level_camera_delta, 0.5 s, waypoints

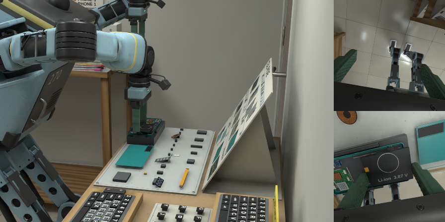R -76 495 1492, 0 100 0, -19 0 -98, 77. L -102 300 1893, 0 100 0, -17 0 -99, 110. Base. Camera 1405, 0 29 96, 100 -1 0

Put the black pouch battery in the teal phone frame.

R505504536500499500495 L500500500500500500500 B500499500
